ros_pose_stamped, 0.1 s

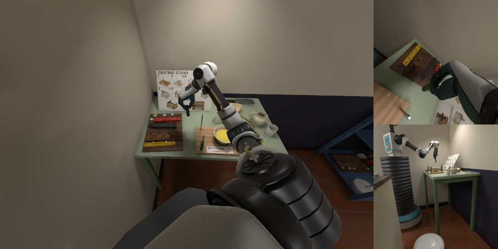R 489 -368 1083, 2 -10 -100, 57 82 -7, 9, tips 14 34 125, 25 57 126, 5 58 125, -10 43 56, -22 42 51. Base. Head -36 49. Camera 55 -52 1548, 53 -38 -75, -59 -81 0
pose: {position: {x: 0.4893, y: -0.3684, z: 1.0831}, orientation: {x: 0.297, y: 0.954, z: -0.043, w: 0.023}}
gripper: {position: 0.0091}
thumb: {thumb_x: 0.0139, thumb_y: 0.0336, thumb_z: 0.1245}
index: {index_x: 0.0245, index_y: 0.0574, index_z: 0.1263}
middle: {middle_x: 0.0053, middle_y: 0.0580, middle_z: 0.1247}
ring: {ring_x: -0.0101, ring_y: 0.0434, ring_z: 0.0557}
little: {little_x: -0.0220, little_y: 0.0419, little_z: 0.0509}
base: {forward: 0.0000, left: 0.0000, turn_left: 0.000}
head: {pan: -0.626, tilt: 0.851}

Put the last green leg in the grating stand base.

pose: {position: {x: 0.4592, y: -0.4148, z: 1.1032}, orientation: {x: 0.247, y: 0.969, z: -0.022, w: 0.009}}
gripper: {position: 0.0000}
thumb: {thumb_x: 0.0180, thumb_y: 0.0560, thumb_z: 0.1166}
index: {index_x: 0.0209, index_y: 0.0424, index_z: 0.1204}
middle: {middle_x: 0.0053, middle_y: 0.0491, middle_z: 0.1200}
ring: {ring_x: -0.0102, ring_y: 0.0437, ring_z: 0.0555}
little: {little_x: -0.0214, little_y: 0.0414, little_z: 0.0513}
base: {forward: 0.0001, left: 0.0001, turn_left: 0.000}
